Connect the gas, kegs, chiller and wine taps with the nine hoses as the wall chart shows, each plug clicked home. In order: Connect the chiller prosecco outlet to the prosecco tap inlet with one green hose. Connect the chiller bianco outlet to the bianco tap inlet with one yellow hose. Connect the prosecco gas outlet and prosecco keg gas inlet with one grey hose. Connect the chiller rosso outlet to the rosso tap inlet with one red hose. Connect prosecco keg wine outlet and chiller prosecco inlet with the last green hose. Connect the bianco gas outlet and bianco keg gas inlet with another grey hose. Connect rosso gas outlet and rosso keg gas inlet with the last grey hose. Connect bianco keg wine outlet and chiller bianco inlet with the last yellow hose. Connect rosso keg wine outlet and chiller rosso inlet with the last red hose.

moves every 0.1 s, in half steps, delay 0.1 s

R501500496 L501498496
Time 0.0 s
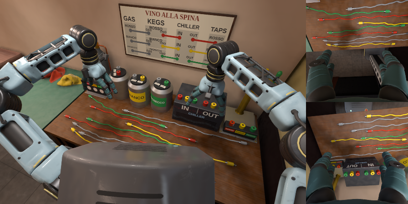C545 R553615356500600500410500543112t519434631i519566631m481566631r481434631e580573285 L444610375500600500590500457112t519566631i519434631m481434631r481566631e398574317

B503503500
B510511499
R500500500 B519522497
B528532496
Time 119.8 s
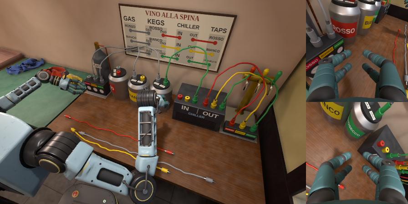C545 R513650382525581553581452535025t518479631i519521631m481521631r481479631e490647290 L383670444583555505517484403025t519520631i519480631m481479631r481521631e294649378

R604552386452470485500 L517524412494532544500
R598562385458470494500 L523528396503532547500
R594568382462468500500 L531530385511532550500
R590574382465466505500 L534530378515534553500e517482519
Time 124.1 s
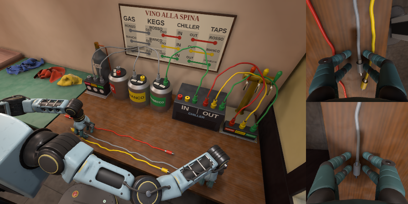C545 R563701317500600500530500596025t518479631i519521631m481521631r481479631e494636284 L401700382499600500453500412025t519520631i519480631m481479631r481521631e324646385

Lr500499500
Rt500506500i500495500m500493500r500505500 L498500498500500498500t500493500i500506500m500506500r500494499
R496498499500506500500m500490500 L498500498500496498500t500490500i500510500m500510500
R498498502500510500500t500506500i500495500m500495500r500505500 L498500500501492496500t500495500i500504500
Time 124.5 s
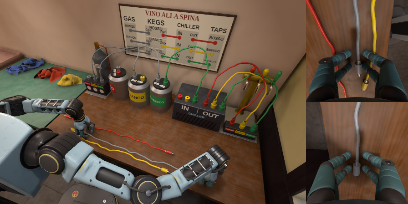C545 R563701318500600500530500595021t518482631i519519631m481518631r481481631e494636284 L401701382500600500453500412020t519518631i519482631m481481631r481519631e324646385

Rt500506500i500495500m500495500r500506500 L498500500t500495500i500504500m500504500r500495500
Ri500495500m500499500r500501500 Lt500499500i500501500r500499500
Rt500501499i500499499r500502499 L498500498500498500500t500489496i500516494m500515494r500484494
R496496497t500508496i500486494m500484493r500516493 Lt500481490i500528484m500528484r500471484
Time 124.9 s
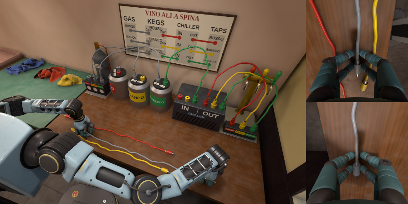C545 R563701318500600500534500594009t518489631i519513631m481514632r481484632e494636285 L401701382501600500456500410009t519512631i519487631m481486631r481516631e323646385

R496492497t500517491i500475486m500471485r500529485 L500496498t500479488i500531481m500533480r500467480
R496484497t500518491i500474486m500469483r500531484 L498486498t500485493i500522488m500524488r500476488
R496466497t500518491i500474485r500531483 L498466500m500524488r500476488
R498448500500500500500r500530484 L498448500t500485492i500523487m500525487r500475487
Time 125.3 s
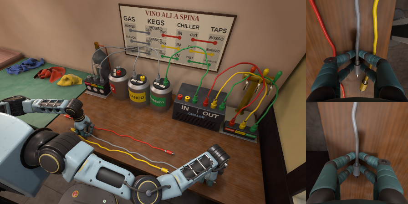C545 R563700318500600500534500594004t518491630i519510630m481513631r481486631e494636284 L401700382500600500456500410004t519510630i519490630m481488630r481514630e324646385

R498436500t500517491i500475486r500529484 L498438500
R496438499t500517492m500471484r500529485 L498438498
R496456497t500516492i500476487r500528485 L496456497
Rm500472484 Lt500484492r500474487
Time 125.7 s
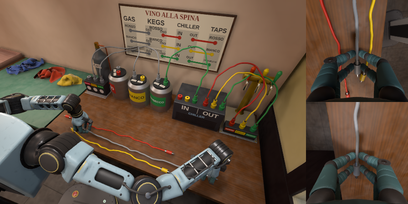C545 R563690318500600500534500594004t518491630i519510630m481513631r481486631e494634283 L401690382501600500456500410004t519510630i519490630m481487631r481514630e324643386

L498492500i500524487m500526486
Rm500472485
Ri500477488r500528486
hold
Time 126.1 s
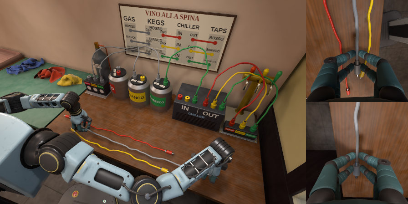C545 R563688318500600500534500594004t518491630i519510630m481513631r481486631e494634283 L401688382501600500456500410004t519510630i519490630m481488630r481514630e324643387

Rr500527486
R493494505502502500500t500521489i500470481m500466478r500534479 L494496501500498498500t500479488i500530480m500532479r500467480
R486488514504504503500t500522488i500468480m500464477r500536477 L489492508499496494500t500478487i500532479m500534478r500466479
R471476532507506507500i500468479m500464476 L477482521498494488500r500465478
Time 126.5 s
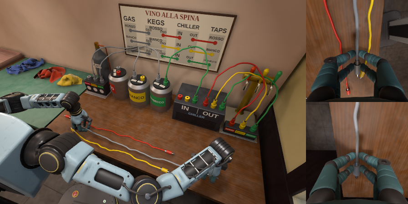C545 R563688318500600500534500594004t518491630i519510630m481512631r481486631e494634283 L401688383501600500457500410003t519510630i519490630m481488630r481514630e323643387

R455462556512510512500 L460470537495490481500i500532478
R438448580518514517500 L446458553494486473500
R423438600523518522500 L434450565493482467500
R415430611527522524500e502506514 L426444574491480462500
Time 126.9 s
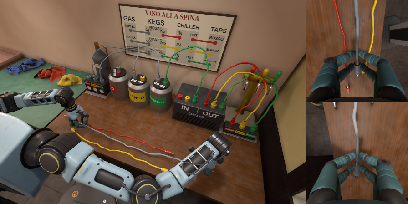C545 R555682329493599508540496591003t518491630i519510630m481512631r481486631e494635284 L395683389513599497462503407003t519510630i519490630m481488630r481514630e309642387

R410426616528522526500 L424442578491478462500e382482479
R410426618528522526500 L424442578492478460500e389484470
R410426618530522527500 L424442578492478460500e398482465
R410426620530522527500 L424442578492478460500
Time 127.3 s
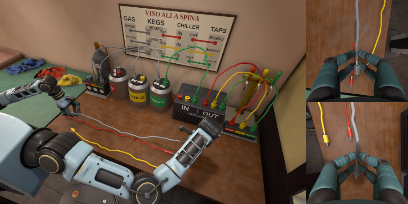C545 R541670349482595524553488584003t518491630i519510630m481512631r481486631e495636287 L383673402536593495475505403003t519510630i519490630m481488630r481514630e290640382

R408424620530524527500 L422440578492478460500
R408424620530524527500 L424440576492476460500
R406424618530522527500 L428440574494474461500
R402424615530522527500 L437438570496472461500
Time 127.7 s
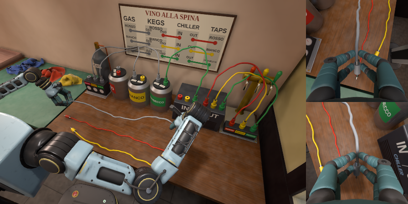C545 R526658370474587542566484574003t518491630i519510630m481512631r481486631e495638292 L371663416557582497489503401003t519510630i519490630m481488630r481514630e277637375

R399424611530522529500 L446436567499470464500
R395424608530522529500 L457434560503466464500
R394422604530522529500e500508528 L465432558507462465500
R392420603530524529500 L472430553507460465500
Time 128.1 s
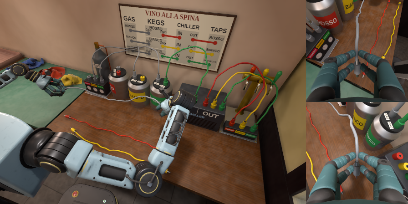C545 R509645389468574559577484562003t518491630i519510630m481512631r481486631e495640297 L363652427573568508508503400003t519510630i519490630m481488630r481514630e270635370

R390420601528524528500 L474428551507460465500
R390420601530522529500 L474428551507460465500
R390422601530522529500 L476428551509460465500
R390422601530522529500 L476428551509460465500
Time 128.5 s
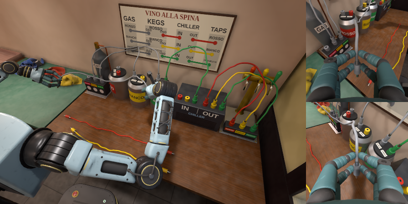C545 R491632407467559574587488549003t518491630i519510630m481512631r481486631e496639303 L359640437580552529532503405003t519510630i519490630m481488630r481514630e266634366

R390422601530524529500 L476428551509460465500
R390428601530524527500e482514582 L478436551509462465500
R386440601531526525500e468526592 L485446550509466467500
R380460600529528520500e453540600 L493464547508472471500
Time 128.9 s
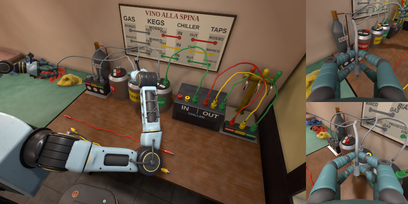C545 R474620425470542586594496535003t518491630i519510630m481512631r481486631e493640316 L355628446580534549553499415003t519510630i519490630m481488630r481514630e264633364

R373484597528532518500t500522487 L502488545506482475500
R369506594528536514500 L510510544507490479500
R369522594527540512500 L518528545507496481500
R379528591523538507500 L525538550506500485500
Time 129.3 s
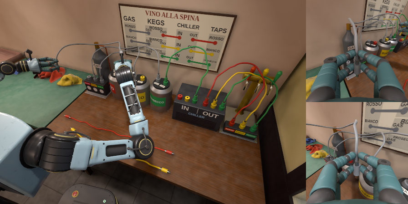C545 R454618442484527595599501516003t518491630i519510630m481512631r481486631e481650333 L356626455579521558560494421003t519510630i519490630m481488630r481514630e268638366

R400528590519534505500 L533542561506502489500
R430524589516528504500 L546542575505504493500
R463520590510520501500 L555542591
R487518587508514499500e442486552 L563546594503504496500
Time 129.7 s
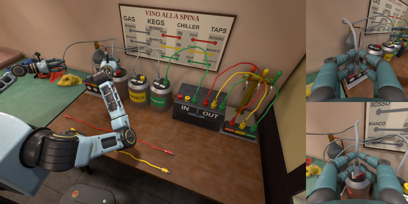C545 R439623458502517599600504497003t518491630i519510630m481512631r481486631e462656346 L361633466581514557559492419003t519510630i519490630m481488630r481514630e281646373

R502518583507508497500 L566550588504504499500
R507518574510506497500 L562554574508502497500
R507518564513504496500 L556558557513500496500
R504520553515502494500 L549562539515500496500
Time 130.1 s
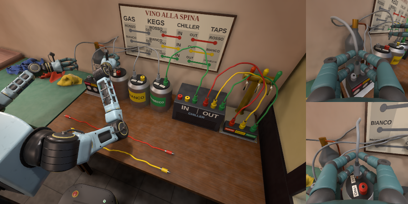C545 R439626472507512599600504492003t518491630i519510630m481512631r481486631e455653352 L371642482582510556557493418003t519510630i519490630m481488630r481514630e300649381

R504518545515500494500 L540560528515500496500
R503516535513500494500 L532550519513498496500
R503512523511500496500 L525536512511498496500
R502508512 L516522504
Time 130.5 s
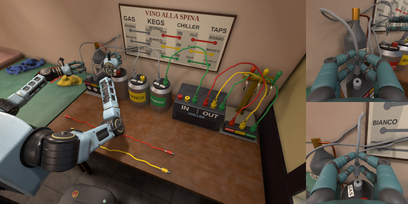C545 R440628480508504600600501492003t518491630i519510629m481512631r481486631e451652355 L378651487582503556557498418003t519510630i519490630m481488630r481514630e312651382

L508510499
hold
hold
hold
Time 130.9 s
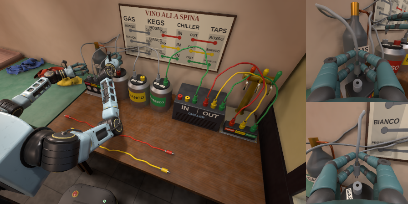C545 R440629481508502600600500492003t518491630i519510629m481512631r481486631e450652355 L379653488582501557557500418003t519510630i519490630m481488630r481514630e314651382

hold
hold
R503498496 L501496496
L501496494
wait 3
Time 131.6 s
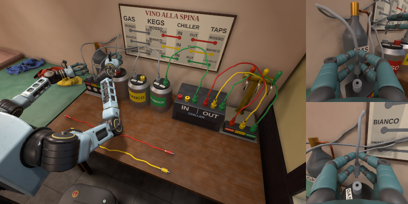C545 R440629481508502600600500492003t518491630i519510629m481512631r481486631e451652355 L380653487582502557557500418003t519510630i519490630m481488630r481514630e313651382

R501504496500500498500 L501502496502500500500
R501510494 L499508494
R499518490501500496500 L499514494
R499524490501500496500 L497520493504500503500
R499526492 L499522494
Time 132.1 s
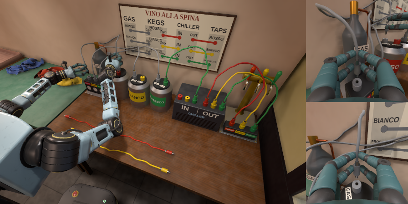C545 R440631480508502600600499492003t518491630i519510629m481512631r481486631e451654353 L379655487582501557557500418003t519510630i519490630m481488630r481514630e314652381

R501526494e499506494 L499524494
R501526496 L501526496
R500526498 L500526498
R500526500 L500524500
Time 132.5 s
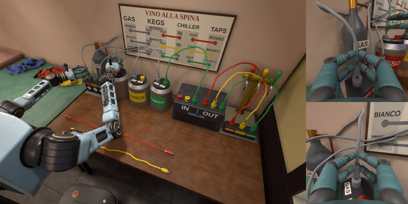C545 R440636480508502600600498492003t518491630i519510629m481512631r481486631e450655352 L379660487582501557557502418003t519510630i519490630m481488630r481514630e316652381

R502526502m500464476 L500526502
R501532504 L501530504
R503538508 L503534507
R503534508 L503534507
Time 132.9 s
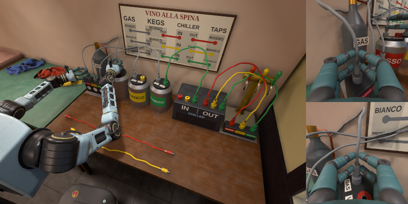C545 R440638480508500600600498492003t518491630i519510629m481512631r481486631e448656352 L379662487582500557557502418003t519510630i519490630m481488630r481514630e319650382

R505536509 L503536507
hold
R504532511 L503526508
R503516505 L501516504
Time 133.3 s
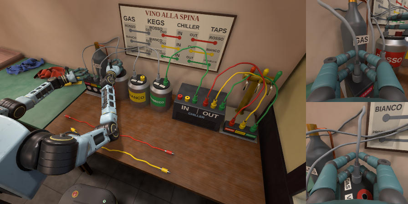C545 R440640480508499600600498492003t518491630i519510629m481512631r481486631e447656352 L379663487582499557557503418003t519510630i519490630m481488630r481514630e320649383

R504506503 L502506500
R504504503 L502504500
hold
R502506500
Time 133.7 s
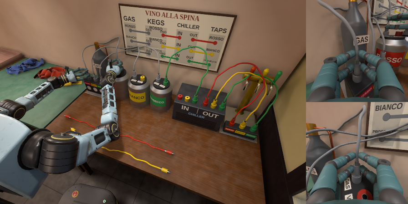C545 R440640480508501600600498492003t518491630i519510629m481512631r481486631e448656352 L379663487582501557557502418003t519510630i519490630m481488630r481514630e318651382

hold
hold
R502502500t500519489i500471482m500467479r500533480 L502502500t500480489i500529482m500531481r500469481
R502498500t500508495i500485492m500482490r500519490 L502498500t500492495i500515492m500517491r500482491
Rt500494500i500504500m500501498r500500498 Lt500506500i500496500m500499499r500500499
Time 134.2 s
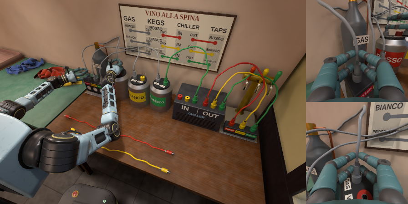C545 R440640480508501600600498492003t518491630i519510630m481512631r481486631e448656352 L379663487582501557557502418003t519510630i519490630m481488630r481514630e318651382

R503498496t500489501i500511501m500508500r500493500 L500498498500500500500t500511501i500489501m500492501r500507501
R500498486t500488502i500513502m500509500r500493500 L491498491t500511502i500487502m500491501r500507501
R498496469t500492502m500508501r500493501e515512482 L479496479i500489502m500491501r500506501
R492492446t500497501i500504501m500504501r500497501e523524467 L460490456500504498500t500502501i500495501m500496501r500503501e442534467
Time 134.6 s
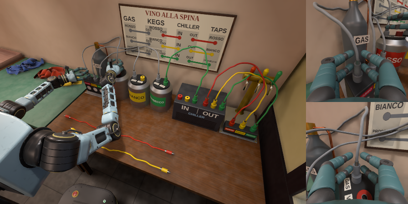C545 R440640479508502600600498492023t518480631i519519630m481519631r481480631e449657350 L379663487582501557557502418022t519520631i519481631m481481631r481520631e316653380

R485490425500500498500m500501500 L443486431502506498500i500499500m500499500r500501500e418542452
R477488410496498497500t500501500m500499500r500501500 L435482408502512498500t500499500r500499500
R472490403493494495500 L435480391504518501500
R472500401485488492500 L437480390509522505500
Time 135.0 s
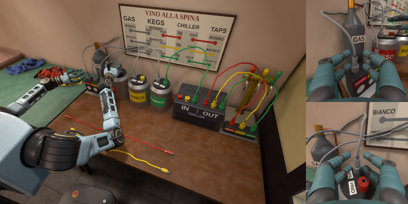C545 R437638467508503600600497492026t518479631i519521631m481521631r481479631e455663342 L369661476584501554554502416026t519521632i519479631m481479631r481521631e300660370

R474512403478482485500 L440482396514526512500
R478528404467472475500e596476453 L441488408519528521500
R484540403458464468500e612454456 L439492420524530528500
R486548401453458465500e615436460 L437494430527530534500
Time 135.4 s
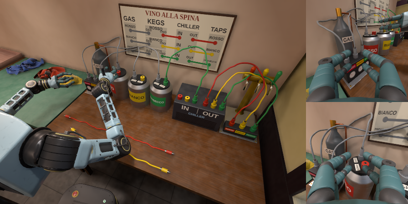C545 R433641451498516599599487504026t518479631i519521631m481521631r481479631e468661333 L359659459591504542541513410025t519521631i519479631m481479631r481521631e287661361

R488552399449456462500e602430464 L437494434529530537500
R488554399449456462500e587428472 L437494436529528537500
R488552401449456462500 L437496436527528536500
R489548407453458465500 L440496443525526534500
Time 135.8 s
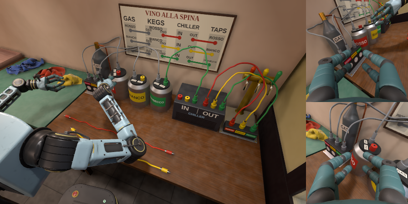C545 R430650435482544588590472533026t518479631i519521631m481521631r481479631e484650327 L349658448594518529522534409025t519521631i519479631m481479631r481521631e276656357

R490542420458464468500 L447498450522524529500
R493532438467472475500 L461498462519518523500
R494522457476480482500 L474498472514514516500
R498512475485488492500 L484498484
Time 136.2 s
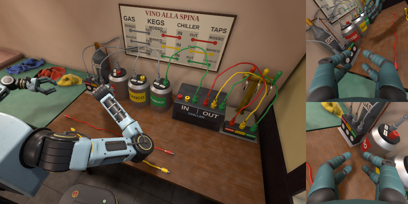C545 R428657422476566572576467556026t518479631i519521631m481521631r481479631e488644326 L341658440593530521504548412025t519521631i519479631m481479631r481521631e270652354

hold
hold
hold
hold
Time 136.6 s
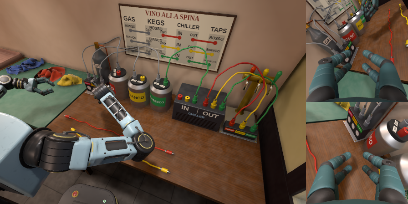C545 R428659420475570567573468560026t518479631i519521631m481521631r481479631e488644327 L339658438593532519501550413025t519521631i519479631m481479631r481521631e269652354

B499497499
B498489497
B495478493
B492467489
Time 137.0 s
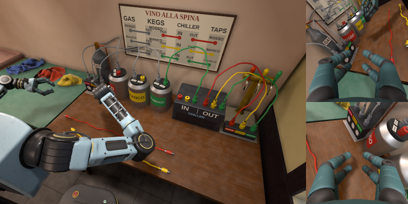C545 R431658419476570567573468560026t518479631i519521631m481521631r481479631e493644323 L342659438593532518500549413025t519521631i519479631m481479631r481521631e274651353

B489458485
B487450483
B485443481
B484439480
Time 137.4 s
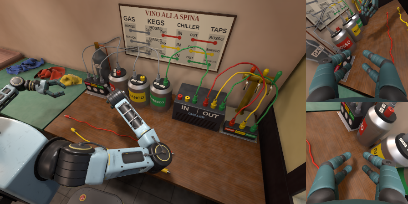C545 R455659407479570568576468556026t518479631i519521631m481521631r481479631e514644307 L367658430594532514496550413025t519521631i519479631m481479631r481521631e297651348

B484437479
B484437478
L500498498 B484439479
B486444481
